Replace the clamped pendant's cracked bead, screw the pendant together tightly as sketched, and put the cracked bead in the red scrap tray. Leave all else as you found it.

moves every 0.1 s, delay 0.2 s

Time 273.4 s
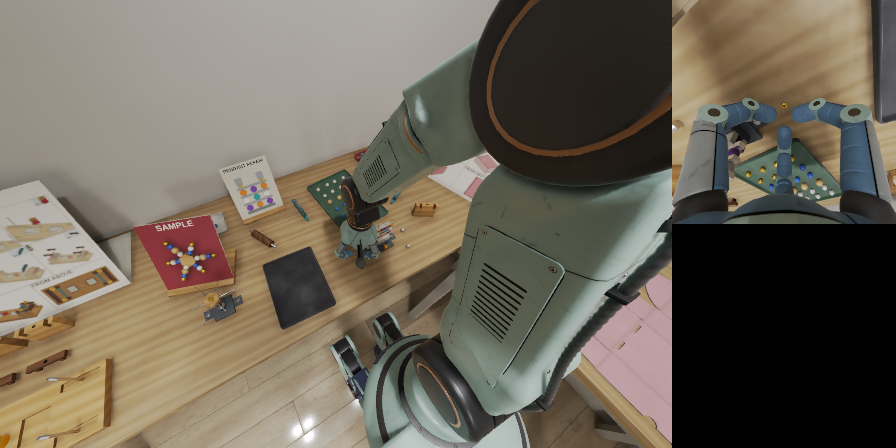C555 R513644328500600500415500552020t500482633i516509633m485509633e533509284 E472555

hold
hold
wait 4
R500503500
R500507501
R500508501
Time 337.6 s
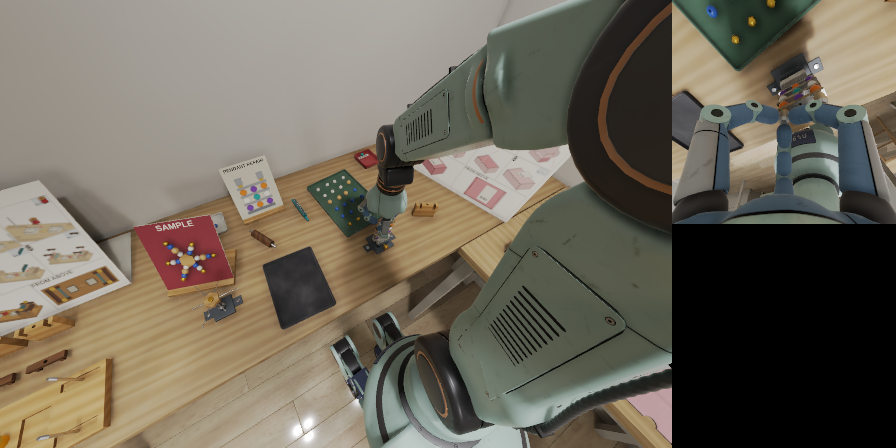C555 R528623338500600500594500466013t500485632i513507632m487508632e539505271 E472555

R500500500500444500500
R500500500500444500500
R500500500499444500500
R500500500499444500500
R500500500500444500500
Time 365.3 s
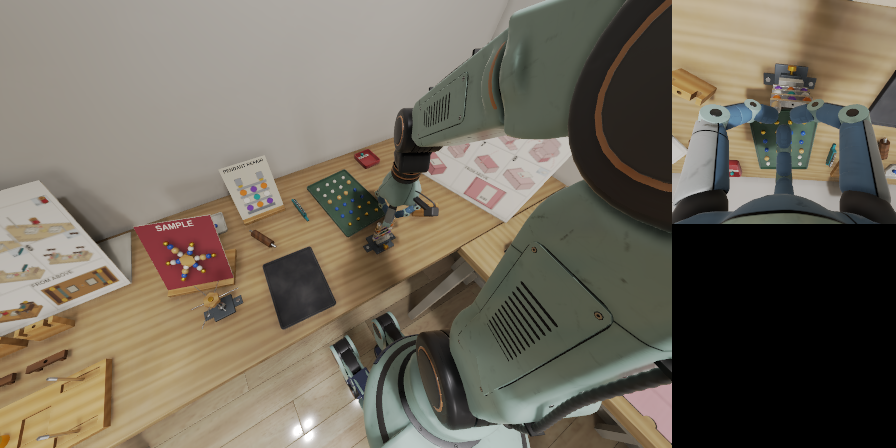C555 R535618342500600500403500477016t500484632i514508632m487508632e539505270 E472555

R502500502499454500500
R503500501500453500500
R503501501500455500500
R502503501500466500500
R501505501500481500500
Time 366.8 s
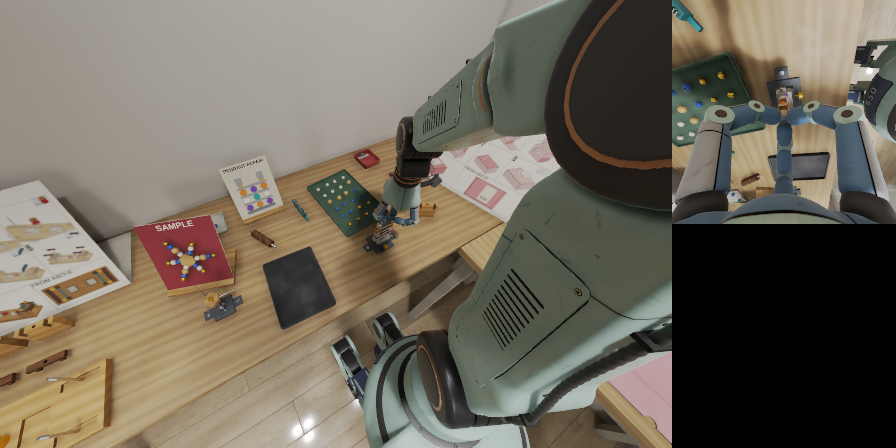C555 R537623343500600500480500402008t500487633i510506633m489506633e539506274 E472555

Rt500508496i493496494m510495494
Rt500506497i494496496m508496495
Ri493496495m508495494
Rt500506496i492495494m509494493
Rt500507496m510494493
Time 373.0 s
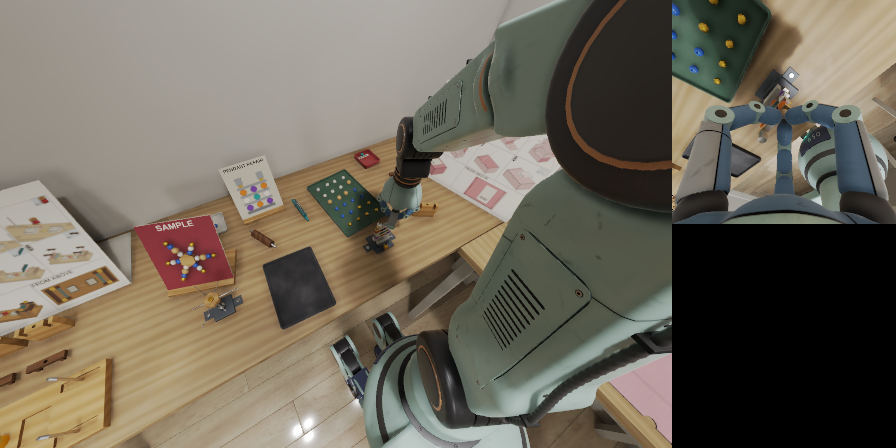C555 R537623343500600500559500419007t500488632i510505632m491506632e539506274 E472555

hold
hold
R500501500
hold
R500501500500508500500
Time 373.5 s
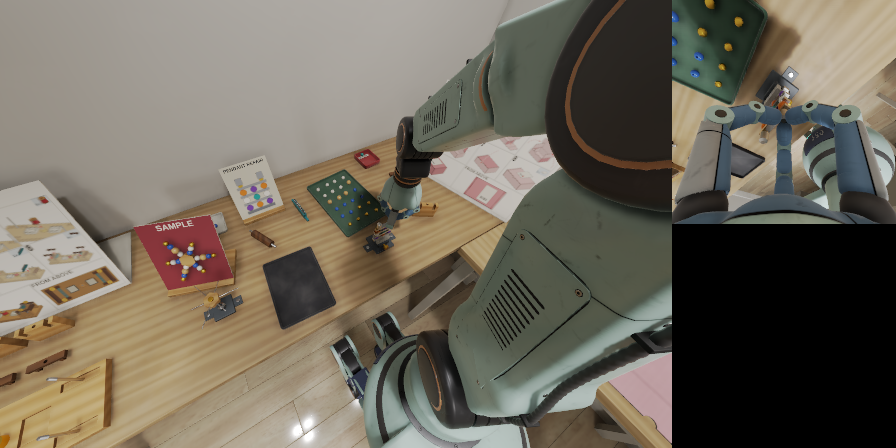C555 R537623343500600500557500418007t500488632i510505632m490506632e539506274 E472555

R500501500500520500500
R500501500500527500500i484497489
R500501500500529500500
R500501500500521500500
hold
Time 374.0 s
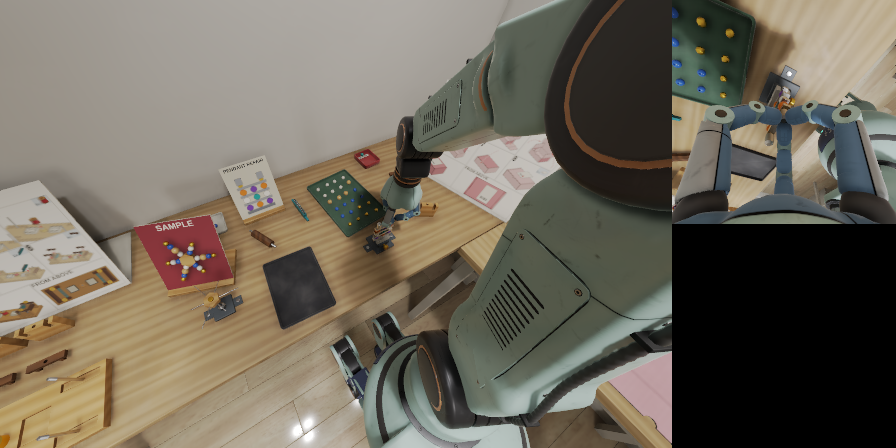C555 R537623343500600500531500405007t500488632i510505632m490506632e539506274 E472555

hold
hold
hold
hold
hold
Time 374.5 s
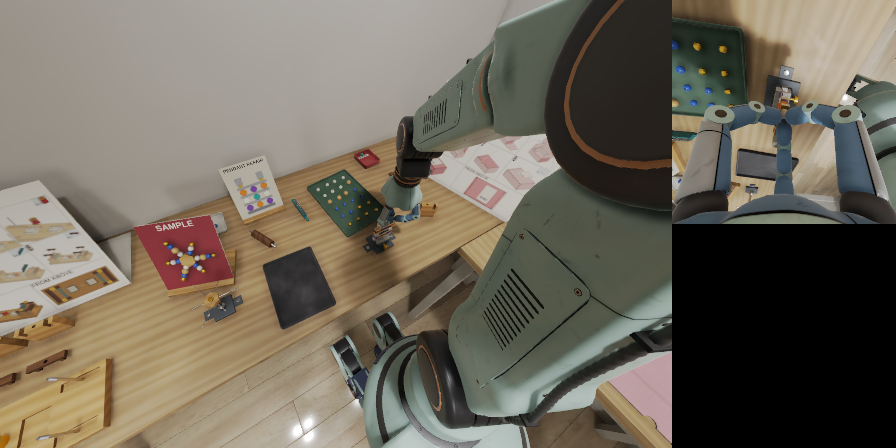C555 R537623343500600500518500402007t500488632i510505632m490506632e539506274 E472555

Rt500507496i489496492m509492493
R500501500500497500500t500502499i495499498m503497498
R500501500500478500500t500499500i501501500m499500500
R500501500500456499500t500497500i503502500m497502500
R500501500500446499500t500496500
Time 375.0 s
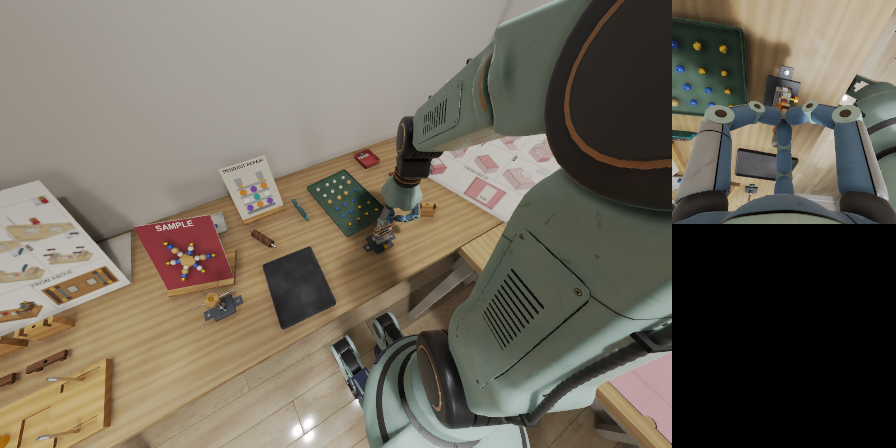C555 R537623343500600500524500403007t500488633i510505632m490506633e539506274 E472555

R500501500499444500500
R500500500499444500500t500499500
R500500500500444500500i501501500
R500500500500443500500m499500500
R500500500499444500500
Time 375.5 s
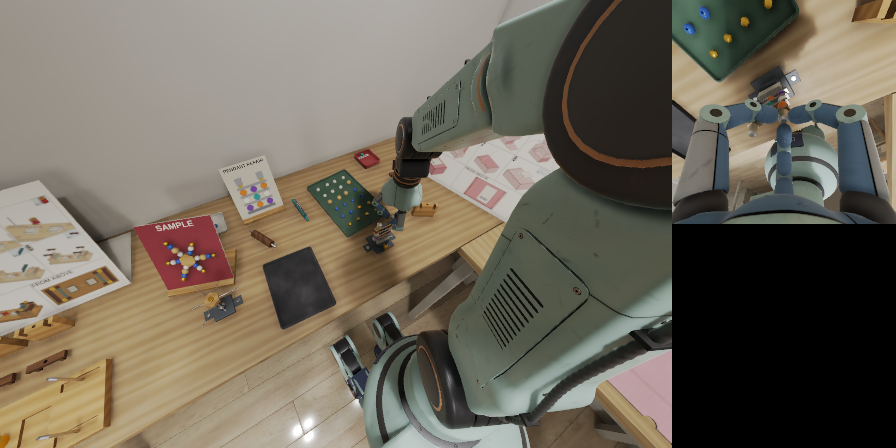C555 R537623343500600500594500467014t500484633i513507632m487508633e539506274 E472555

R500500500499444500500
R500500500500444501500
R500500499499443500500
R500500499500448500500
R500500500500467500500
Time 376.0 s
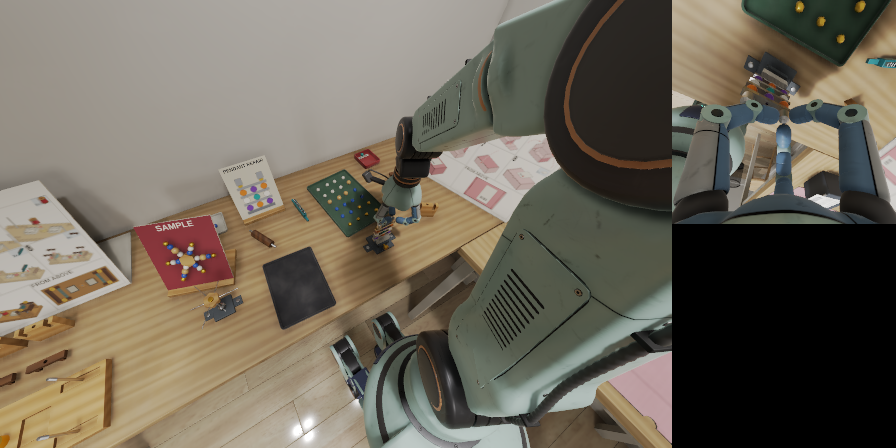C555 R537623343500600500576500565014t500485632i513508632m487508633e539506274 E472555

R501500500500488500500
hold
Rt500505500i496498500m505498500
hold
Rt500505500i496498500m505498500
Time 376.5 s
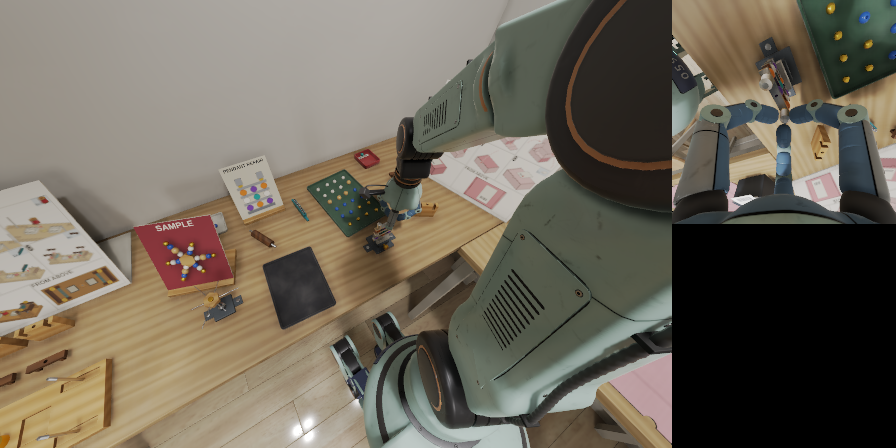C555 R537623343500600500544500590015t500485633i513508632m487507633e539506274 E472555

Rt500499500i501500500m505497500
Rt500502498i496498497m503498497
Rt500506495i491495493m508495493
Rt500510494i486492490m512493489
Rt500507496i490494493m509495493
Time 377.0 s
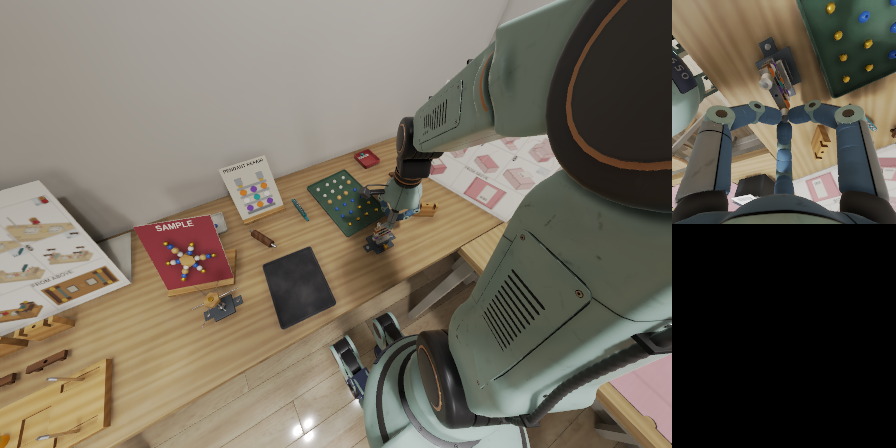C555 R538623343500600500544500590007t500489632i512506633m491505633e539506274 E472555

Rt500506496
hold
hold
hold
hold
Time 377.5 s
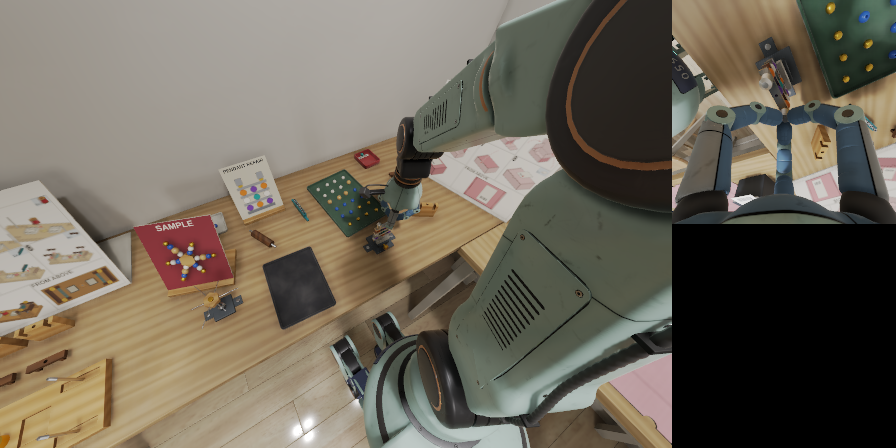C555 R538623343500600500544500590007t500489632i511506632m491506633e539506274 E472555

hold
R499500500500517500500
R499500500500535500500
R500501501500542500500i489494493m509493492
R500501501500542500500i489495493m508493492
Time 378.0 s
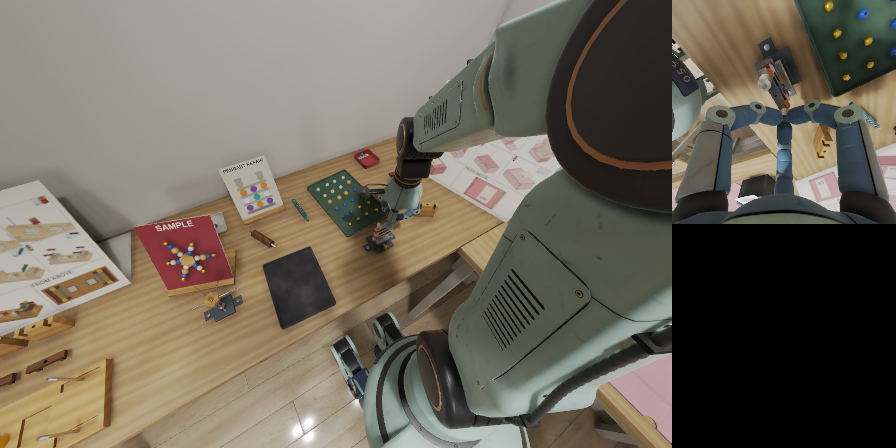C555 R537623343500600500553500585007t500489632i511506632m491506633e539506274 E472555

R500501500500542500500t500507496m508492492
R500501500501542500500t500508495i486497491m509491491
R500501500501543500500t500509494i485497490m510490490
R500501501500540500500i484497489m511489489
R501501501500524500500m510489489
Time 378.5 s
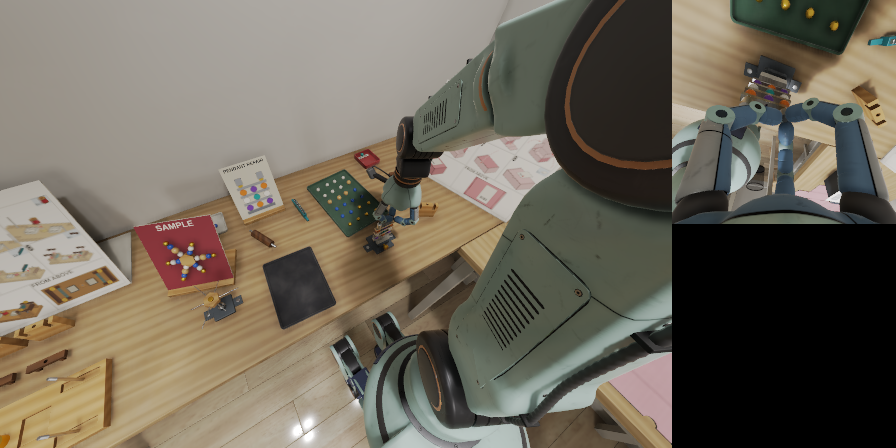C555 R537623343500600500599500515007t500489632i513503633m492507632e539506274 E472555

R501501500
R501501500500501500500i483499490m510488490
hold
Ri483500489m509487489
hold
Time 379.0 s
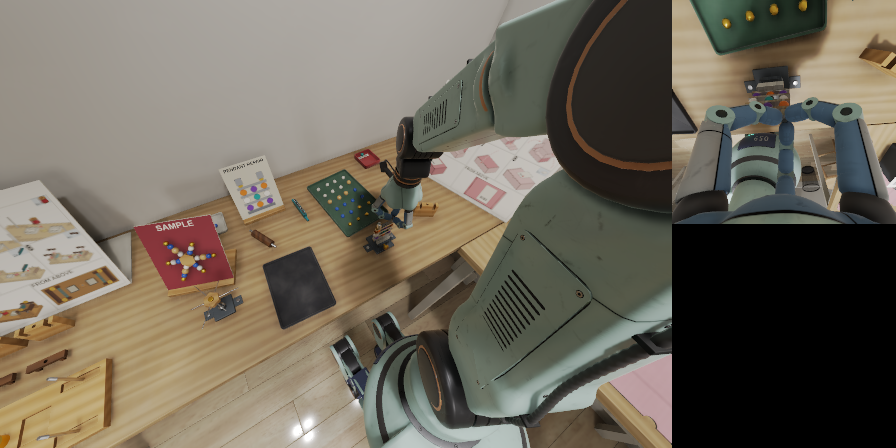C555 R537623343500600500599500486007t500489632i513502632m492508632e539506274 E472555

hold
hold
Ri482501489m509486489
hold
hold
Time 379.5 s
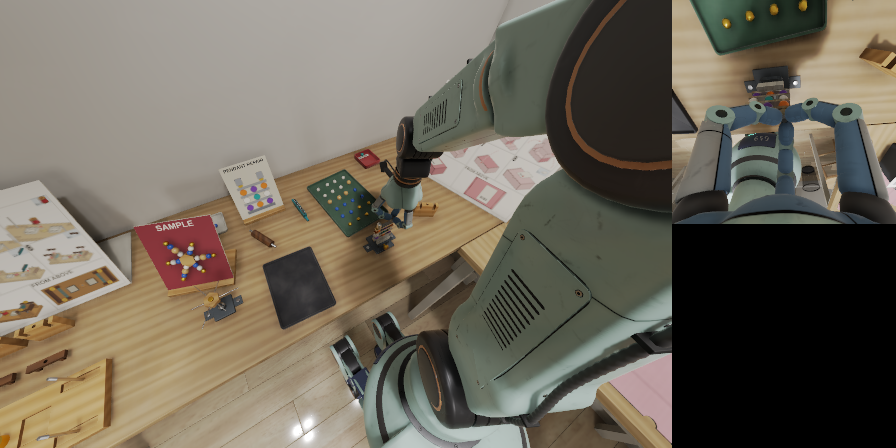C555 R537623343500600500599500486007t500489632i512503632m492508632e539506274 E472555

Rt500507495i488497492m509492492
Rt500502499i495500498m503496498
Rt500499500i501500500m499501500
Rt500497500i503502500m497502500
Rt500496500i504502500
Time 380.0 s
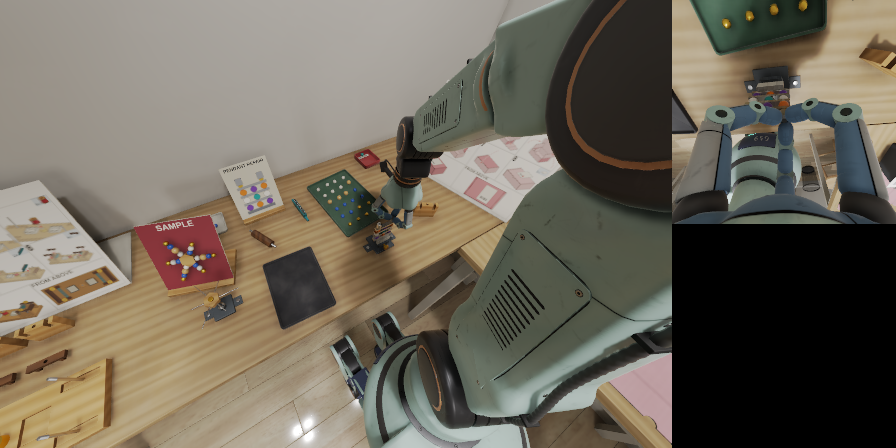C555 R537623343500600500599500486007t500488632i512503633m492507633e539506274 E472555

Ri503502500m497502500
Ri501501500m497501500
Ri499502500m498500500
Ri499502500m498499500
Ri499502500
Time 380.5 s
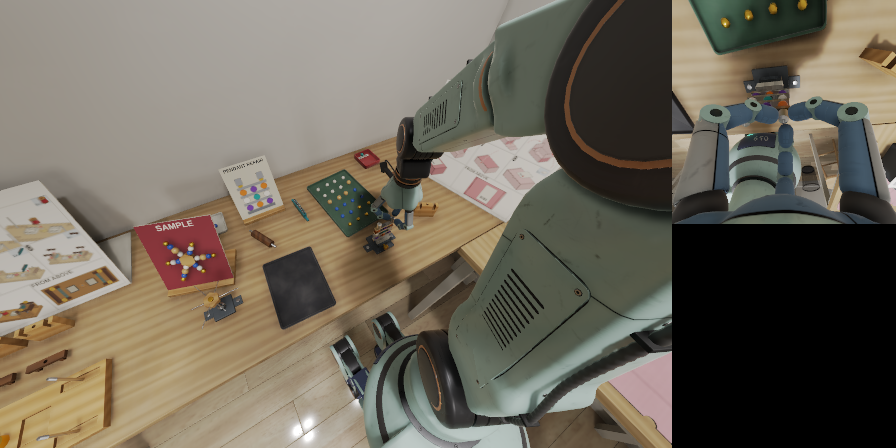C555 R537623343500600500599500486015t500484632i515506632m487509632e539506274 E472555

hold
Ri499501500
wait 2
R500497500
R500495500t500494500i505503500m494503500
R500493500t500487501i510506500m489506500
R500491500i510506500
R500485500t500493500
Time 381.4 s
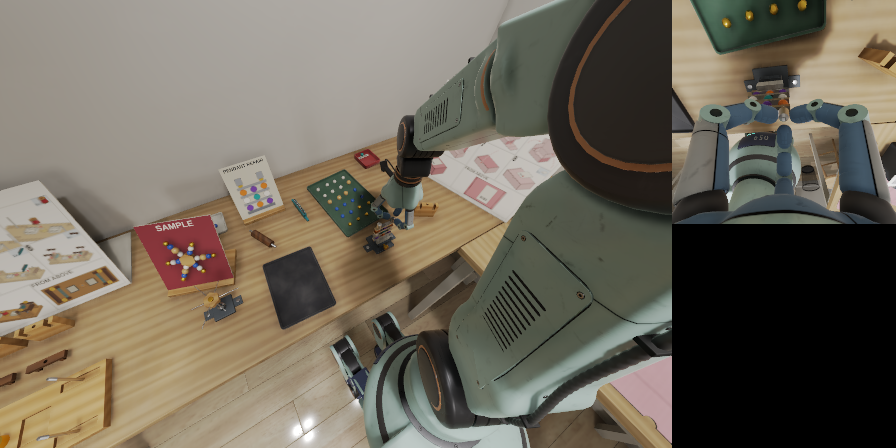C555 R537622343500600500599500486021t500481632i516509632m484509632e539506273 E472555

R500479500
R500471500
R499467499
R497468494
R495473489
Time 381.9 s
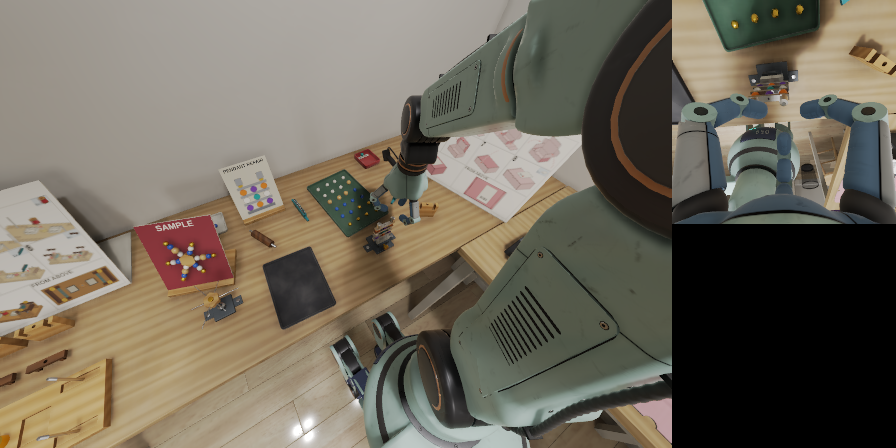C555 R537610343500600500599500486040t500472633i524514633m476514632e539504265 E472555

R494484485
R493494483
R494499486
R496500491
hold
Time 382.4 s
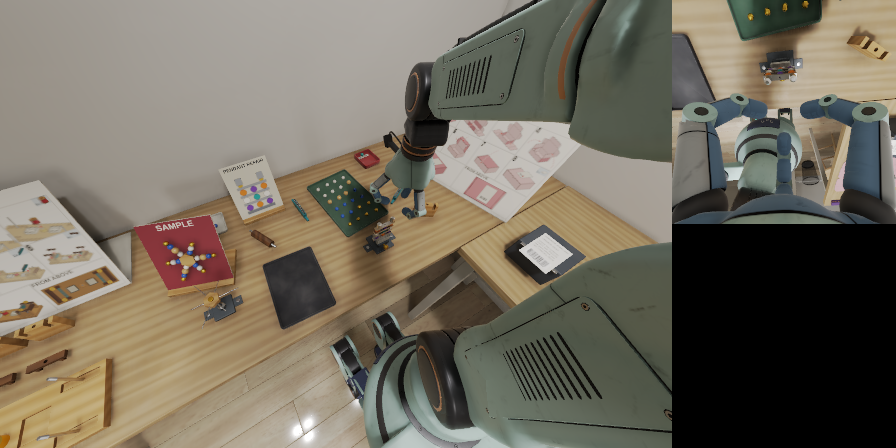C555 R534600336500600500599500486040t500472633i524514633m476514632e541504255 E472555

R500500499
R500500500
hold
hold
hold
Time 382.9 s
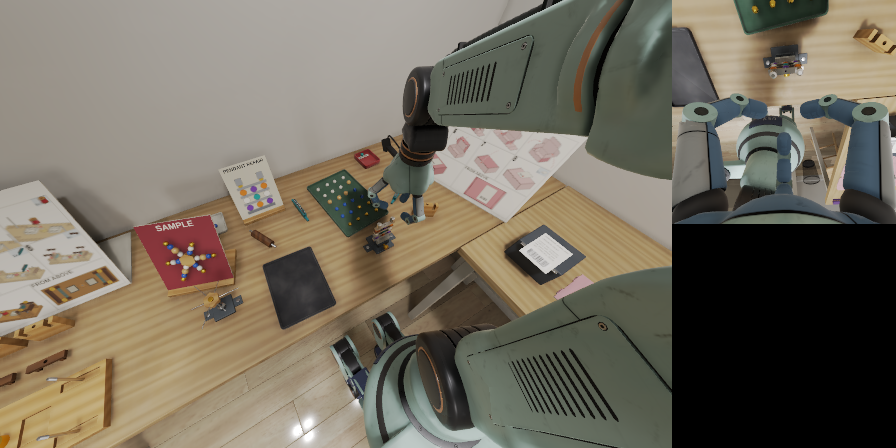C555 R534600334500600500599500486040t500472633i524514633m476514632e541504254 E472555

hold
hold
hold
hold
hold
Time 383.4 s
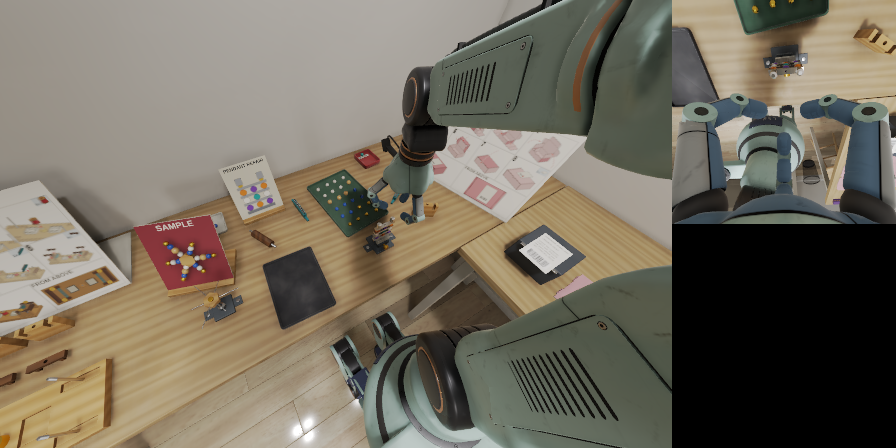C555 R534600334500600500599500486040t500472633i524514633m476514632e541504254 E472555

done
